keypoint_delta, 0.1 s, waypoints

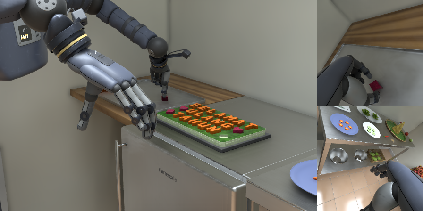R -76 259 713, 0 100 0, 98 0 -21, 96, tips 15 -12 123, 21 106 124, 4 106 125, -13 107 122, -28 104 102. L 16 475 1680, 0 100 0, -8 0 -100, 20, tips 16 -23 124, 15 -71 125, 6 -44 74, -10 -40 66, -22 -39 60. Base. Camera 510, 0 30 95, 100 2 0

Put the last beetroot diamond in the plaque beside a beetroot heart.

R500500500 L499507501501500504501500495t500496499i500504499m500500500r500500500l500500500 B500500500
